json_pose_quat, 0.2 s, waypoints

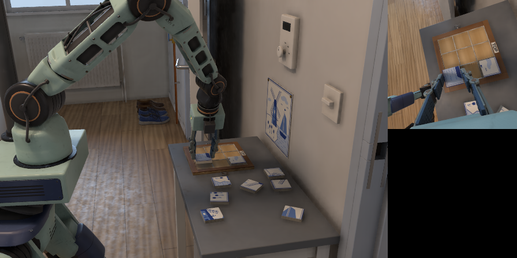R 444 257 59, -6 35 -94, 99 11 -2, 51. Base. Camera 348 -938 631, 5 92 -38, 100 -6 -2
{"arm": {"position": [0.444, 0.257, 0.059], "rotation": [0.140, -0.659, -0.731, -0.112], "gripper": 0.051}, "base": [0.000, 0.000, 0.000]}

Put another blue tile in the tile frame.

{"arm": {"position": [0.448, 0.259, 0.045], "gripper": 0.041}}
